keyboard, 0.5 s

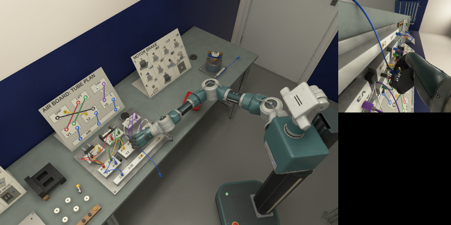R -194 1191 738, -74 57 37, -45 0 -89, 2, tips 18 34 106, 20 56 108, 6 45 62, -10 43 56, -22 42 50. Base. Camera 2100, 0 79 62, 100 0 0

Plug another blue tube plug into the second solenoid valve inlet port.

> a7 f23 w1 i1 j3 x2
